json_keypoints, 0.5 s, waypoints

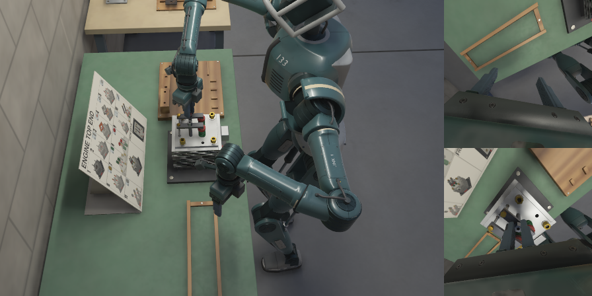R 407 27 197, 0 0 -100, -57 -82 0, 13. L 300 395 212, 0 -1 -100, -66 -75 1, 82. Base. Camera 367 1119 1382, -4 -62 -79, -100 6 1
{"right": {"points": [406.6, 27.1, 317.2, 416.2, 41.1, 197.2, 397.4, 13.8, 197.1]}, "left": {"points": [300.1, 396.5, 331.9, 266.8, 357.1, 212.2, 333.8, 433.8, 211.6]}, "base": [0.0, 0.0, 0.000]}

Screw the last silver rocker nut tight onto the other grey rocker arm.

{"right": {"points": [405.7, 26.7, 318.1, 429.4, 32.2, 198.2, 382.5, 21.3, 198.1]}, "left": {"points": [300.1, 396.5, 331.4, 266.7, 357.1, 211.7, 333.7, 433.8, 211.1]}, "base": [0.0, 0.1, 0.000]}
